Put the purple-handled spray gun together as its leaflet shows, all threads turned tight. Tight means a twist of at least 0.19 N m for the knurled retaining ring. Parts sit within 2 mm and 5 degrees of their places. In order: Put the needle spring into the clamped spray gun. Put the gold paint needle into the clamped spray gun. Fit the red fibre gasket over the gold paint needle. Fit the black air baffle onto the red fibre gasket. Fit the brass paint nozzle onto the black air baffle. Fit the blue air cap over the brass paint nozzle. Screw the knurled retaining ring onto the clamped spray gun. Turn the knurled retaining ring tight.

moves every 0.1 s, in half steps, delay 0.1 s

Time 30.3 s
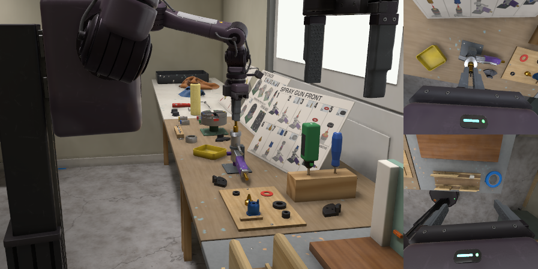C514 R537515373500600500529500404110e487436436 L526578605500600500529500404009e455488604

L498508499
L498510499
L498510499
L498510499
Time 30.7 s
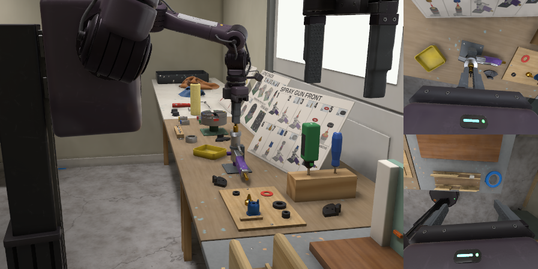C514 R537515373500600500529500404110e487436436 L526581605500600500529500404009e455489604

L498510499
L498506499
hold
hold
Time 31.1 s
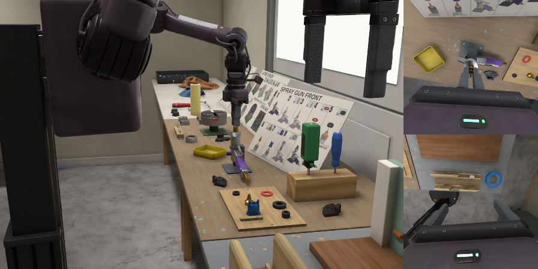C514 R537515373500600500529500404110e487436436 L526582605500600500529500404009e455489604

L498498499500500500515
hold
hold
hold
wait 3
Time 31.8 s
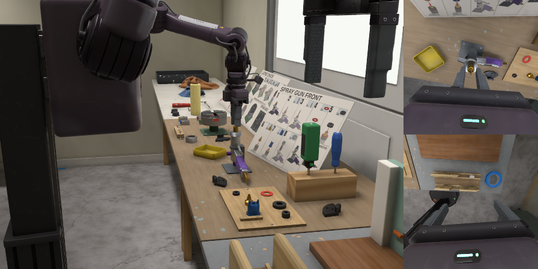C514 R537515373500600500529500404110e487436436 L526582605500600500529500404024e455489604

hold
hold
L499488497
L500478496
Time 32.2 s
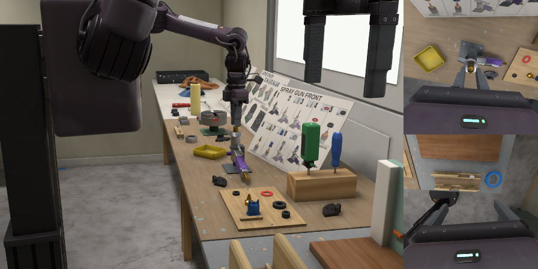C514 R537515373500600500529500404110e487436436 L526582605500600500529500404024e455489604

L502466484
L505462470500500500528
L514478447e523484485
L522500425e535490481
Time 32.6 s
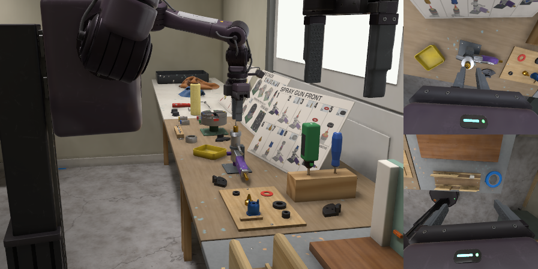C514 R537515373500600500529500404110e487436436 L528575600500600500529500404024e457486603

L525522413e546504479
L526538409e552512477
L525548411
L524552415
